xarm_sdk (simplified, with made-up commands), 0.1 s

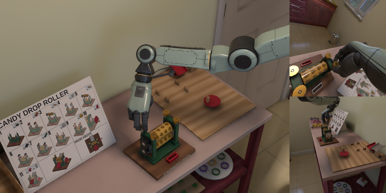R 605 439 187, 0 -1 -100, -44 90 -1, 14, tips 20 40 148, 32 75 150, 8 71 149, -14 52 68. Base. Camera -197 1321 1358, 51 -56 -66, -74 -67 0
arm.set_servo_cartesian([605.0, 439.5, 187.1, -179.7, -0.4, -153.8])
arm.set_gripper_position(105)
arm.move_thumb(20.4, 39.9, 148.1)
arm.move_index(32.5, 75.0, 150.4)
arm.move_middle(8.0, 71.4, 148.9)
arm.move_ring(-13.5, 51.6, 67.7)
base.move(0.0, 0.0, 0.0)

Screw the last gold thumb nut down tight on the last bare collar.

arm.set_servo_cartesian([609.3, 439.6, 183.9, -180.3, -0.1, -153.8])
arm.set_gripper_position(3)
arm.move_thumb(23.8, 76.8, 131.6)
arm.move_index(26.8, 51.2, 140.4)
arm.move_middle(7.4, 56.0, 141.5)
arm.move_ring(-13.5, 51.7, 67.7)
